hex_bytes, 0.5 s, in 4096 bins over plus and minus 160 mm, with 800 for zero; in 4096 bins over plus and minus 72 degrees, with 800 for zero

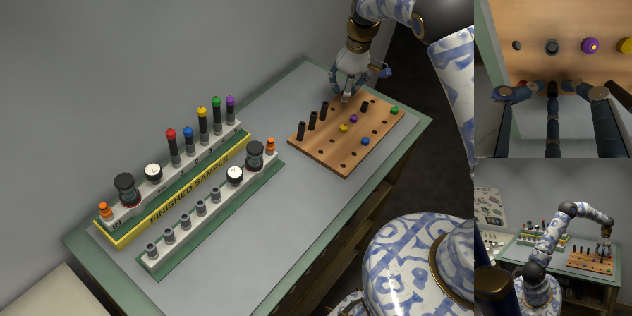R 292 720 828, -1 100 0, -96 0 -30, 29, tips 0 -23 147, 19 11 147, -20 11 147. Base. Camera 770, -1 77 64, 100 1 0

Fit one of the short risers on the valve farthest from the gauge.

800800800800800800EA480087580179F7CF80086A7C9803800800800
